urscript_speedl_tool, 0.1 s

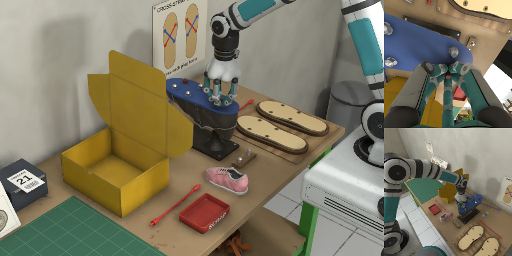R 116 892 1519, 0 100 0, 19 0 -98, 9, tips 0 -15 146, 14 -4 147, 7 10 146, -7 9 146, -11 -4 146. Base. Camera 1906, 2 55 84, 100 -3 0

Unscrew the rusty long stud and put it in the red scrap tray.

speedl(in_tool([0.001, 0.001, -0.029, 0.00, 0.00, 0.00]), a=5)
rq_move(255)
set_thumb([0.000, 0.000, 0.000])
set_index([0.000, 0.000, 0.000])
set_middle([0.000, 0.000, 0.000])
set_ring([0.000, 0.000, 0.000])
set_little([0.000, 0.000, 0.000])
set_base([0.000, 0.000, 0.00])
